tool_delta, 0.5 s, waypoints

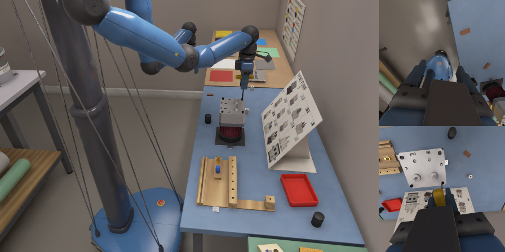R 228 573 1095, -1 100 1, 4 0 100, 19. L -13 647 1442, 0 100 0, 82 0 -58, 77. Base. Camera 1650, -2 59 81, 100 3 0

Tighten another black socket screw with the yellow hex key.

R500499502499500500481 L500500500 B500500500
